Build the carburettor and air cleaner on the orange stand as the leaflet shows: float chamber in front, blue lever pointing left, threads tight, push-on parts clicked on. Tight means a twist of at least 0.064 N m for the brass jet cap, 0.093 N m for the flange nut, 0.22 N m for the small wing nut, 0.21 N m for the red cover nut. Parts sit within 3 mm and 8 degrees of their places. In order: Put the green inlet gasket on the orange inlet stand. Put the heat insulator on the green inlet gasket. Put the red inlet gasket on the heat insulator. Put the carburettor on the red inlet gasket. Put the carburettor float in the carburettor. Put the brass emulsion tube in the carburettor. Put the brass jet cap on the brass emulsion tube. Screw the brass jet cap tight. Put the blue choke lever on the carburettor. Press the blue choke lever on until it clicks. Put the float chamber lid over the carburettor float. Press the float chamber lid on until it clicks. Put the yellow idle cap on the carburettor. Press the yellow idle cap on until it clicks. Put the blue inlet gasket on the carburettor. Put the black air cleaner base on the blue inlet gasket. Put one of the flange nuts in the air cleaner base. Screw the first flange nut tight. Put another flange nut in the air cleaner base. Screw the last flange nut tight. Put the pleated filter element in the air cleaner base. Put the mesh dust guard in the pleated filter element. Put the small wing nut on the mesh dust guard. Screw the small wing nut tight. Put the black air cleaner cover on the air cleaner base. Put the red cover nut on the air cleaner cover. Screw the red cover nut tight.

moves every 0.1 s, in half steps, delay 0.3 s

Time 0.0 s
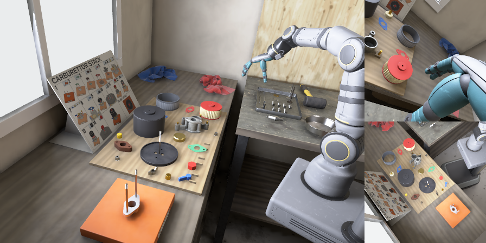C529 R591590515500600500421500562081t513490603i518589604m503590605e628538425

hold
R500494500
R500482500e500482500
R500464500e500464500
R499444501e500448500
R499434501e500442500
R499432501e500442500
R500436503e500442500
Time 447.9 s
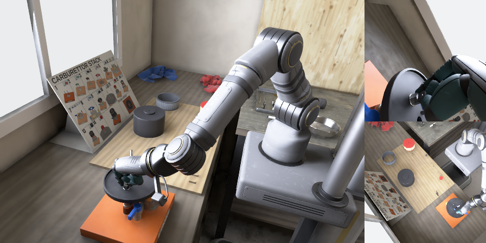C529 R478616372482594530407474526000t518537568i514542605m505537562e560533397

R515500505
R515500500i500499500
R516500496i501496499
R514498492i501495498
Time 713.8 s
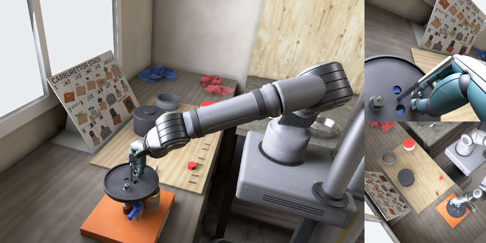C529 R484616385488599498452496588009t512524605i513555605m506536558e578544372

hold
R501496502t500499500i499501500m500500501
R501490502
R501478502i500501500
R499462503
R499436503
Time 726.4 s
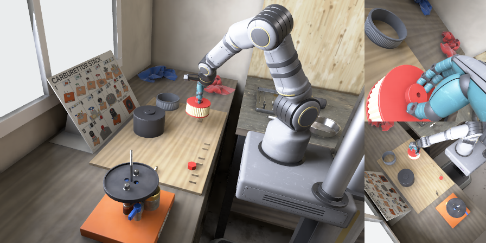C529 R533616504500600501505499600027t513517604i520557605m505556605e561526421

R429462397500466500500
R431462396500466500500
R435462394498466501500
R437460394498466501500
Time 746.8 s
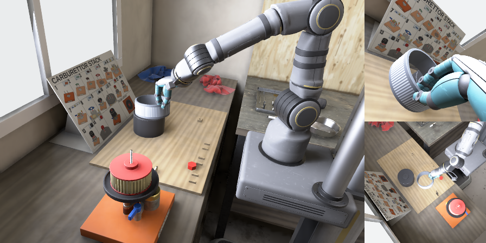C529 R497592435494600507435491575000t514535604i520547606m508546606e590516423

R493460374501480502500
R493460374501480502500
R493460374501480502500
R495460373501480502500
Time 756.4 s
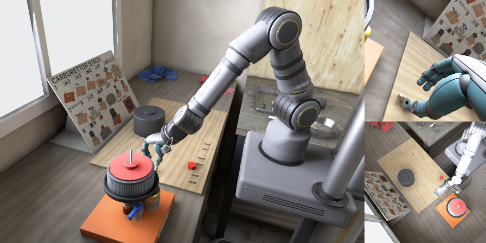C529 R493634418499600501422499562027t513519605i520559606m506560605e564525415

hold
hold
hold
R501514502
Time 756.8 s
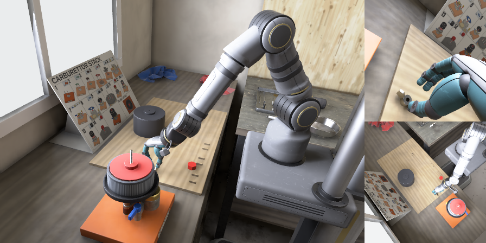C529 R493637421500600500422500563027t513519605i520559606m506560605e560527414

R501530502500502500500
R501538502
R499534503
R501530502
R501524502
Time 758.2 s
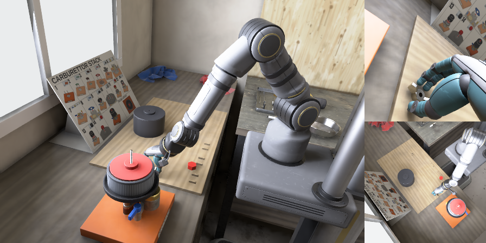C529 R493646421500600500423500564027t513519605i520559606m506560605e555532412

Rt500505500i500493500m500495500
Rt500505500i500493500m500495500
Rt500501499i499498499m500494499
Rt500504498i499496498m500498499
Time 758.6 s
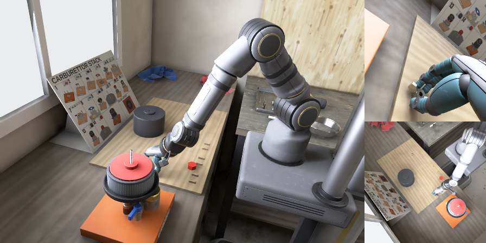C529 R493646421500600500423500564016t513525605i520553606m506555605e555532412

Rt501509497i499495498m499498498
Rt501513496i499494498m499497498
hold
hold
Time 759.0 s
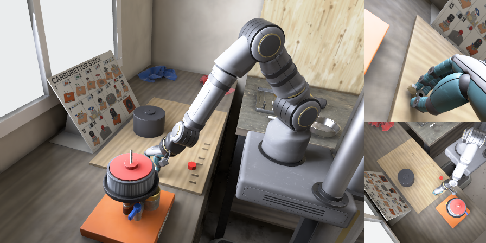C529 R493646421500600500423500564011t513526605i520548606m506550606e555532412

Rt501510497m500495498
hold
hold
R500500500
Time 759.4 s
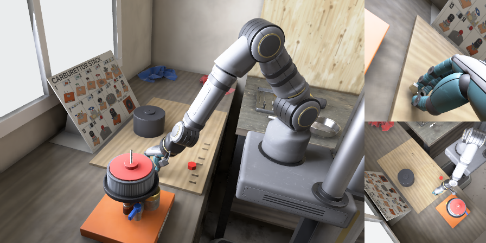C529 R493646421500600500423500564008t513529604i520547605m505551605e555532412

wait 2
R500482500498498501500
R499464498498494501500
R497440488500486500500
R495426476500476500500
R491408461500466500500
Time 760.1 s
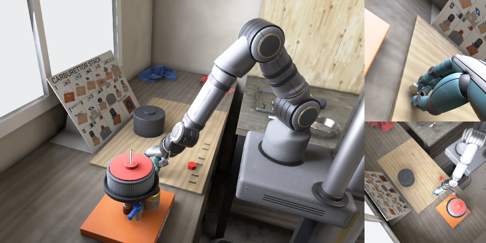C529 R493646421500600500423500563008t513529604i520547605m505551605e555532412

R487394449500458500500
R485384439500454500500
R483378436500450500500
R482378432500448500500
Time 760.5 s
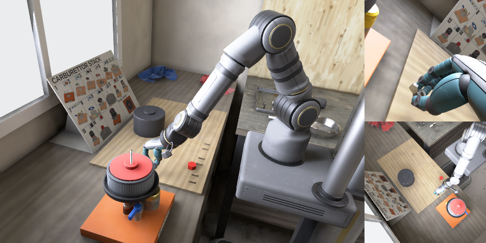C529 R492636418500600500417500555008t513529604i520547605m505551605e562526414

R482376432500448500500
R484378431500448500500
R483376429500448500500
R482378427500448500500
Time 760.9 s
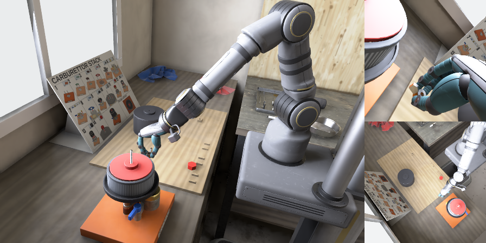C529 R490618408500600500406500533008t513529604i520547605m505551605e573520419

R481380424500446500500
R479386420499446498500
R478398416499448498500
R479442420499452498500
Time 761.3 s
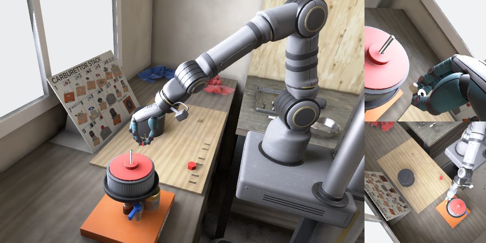C529 R487599397499600500400499506008t513529604i520547605m505551605e580517421

R483490429500456500500
R487530451498464501500
R494544472498472501500
R496536491
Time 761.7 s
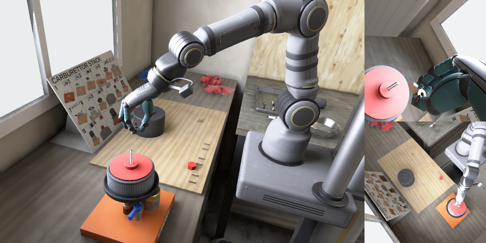C529 R484584386500600500402500482008t513529604i520547605m505551605e579518421

hold
hold
R501502502500498500500
hold
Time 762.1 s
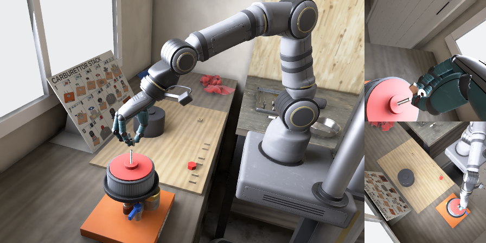C529 R482587378500600500407500463008t513529604i520547605m505551605e574519421

hold
hold
hold
R499502503
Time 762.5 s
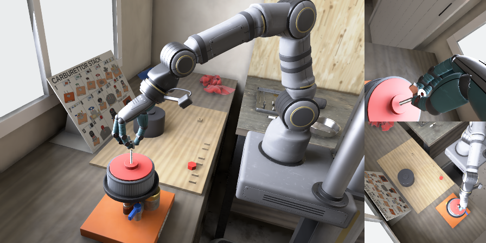C529 R482589377500600500408500461008t513529604i520547605m505551605e574519421

R500506504
R500508504
R500510504t500509498m500494498
R499510503
R499510503
R499510503
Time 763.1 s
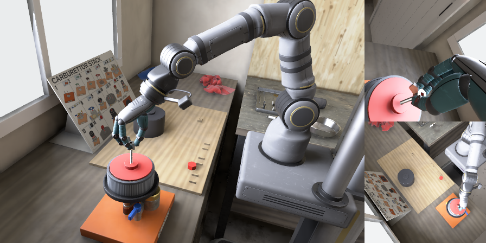C529 R482590378500600500408500461008t513529604i520547605m505551605e574519421

R499512503
R499512503
R501512502
hold
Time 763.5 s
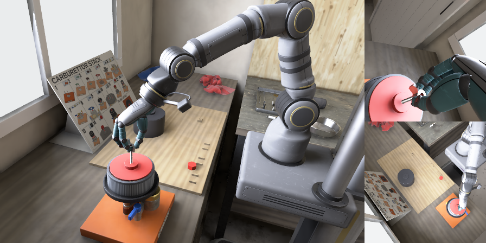C529 R482592378500600500408500461008t512528605i520547605m505551605e573520421

hold
hold
R499500503
hold
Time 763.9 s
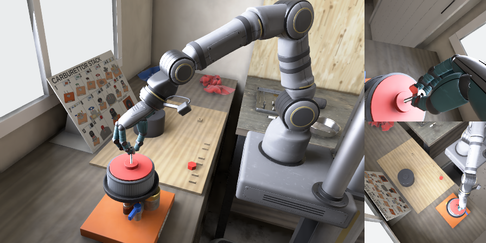C529 R482593378500600500408500461008t512528605i520546605m505551605e572520421

hold
Rt501510497i499497499m500494497
R499502503
R499512503
R499524503
R499532503
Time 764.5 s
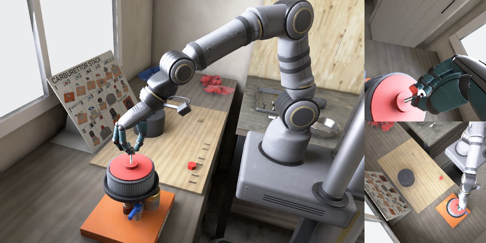C529 R482593378500600500408500461008t512528605i520546605m505551605e572520421

R499536503
R499530503
R499522503
hold
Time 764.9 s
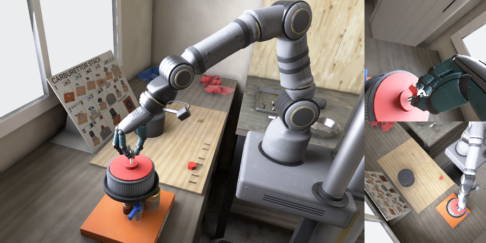C529 R482597378500600500408500461008t513528605i520547605m506550605e571520421

hold
R500502504
hold
hold
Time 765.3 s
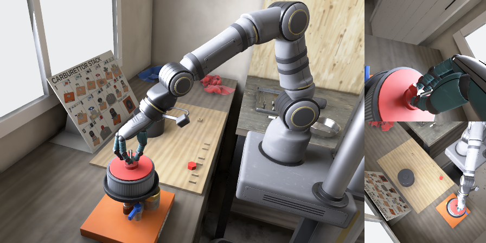C529 R482600378500600500408500461008t513528605i520547605m506550605e570521421

hold
R499502503500518500500
R499502503500536500500
R499502503500550500500
R500500504500556500500
R500500504500558500500
R498500505500560500500
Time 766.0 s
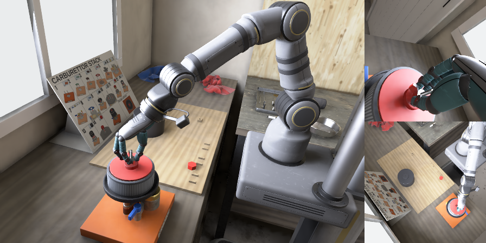C529 R482601378500600500406500467008t513528605i520547605m506551605e570521419

R500502504501560502500
R500500504501562502500
R500500504501562502500
R500500506500562500500t503510497
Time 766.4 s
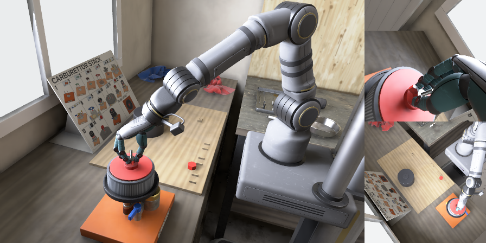C529 R482601377500600500400500496008t512528605i520547605m506551605e572521414

R500502506500560500500
R500502506500560500500
R501502504500560500500
R501502504500560500500e473524474
